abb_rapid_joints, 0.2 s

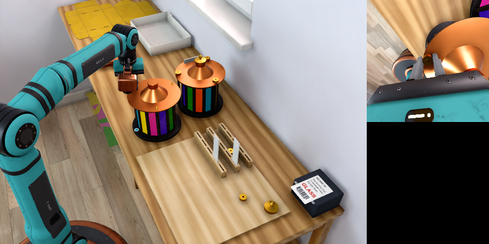R joints -31 -3 101 0 83 148, 544 290 184, 0 0 -100, 89 -45 0, 25. Camera 84 -806 1072, 39 62 -68, 83 -56 -3
MoveAbsJ [-31.0,-3.2,100.7,-0.1,82.5,147.7], vmax, fine, tool0;
g_MoveTo 24.9;

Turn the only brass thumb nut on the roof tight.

MoveAbsJ [-31.1,-3.2,100.6,-0.2,82.6,137.2], vmax, fine, tool0;
g_MoveTo 34.9;
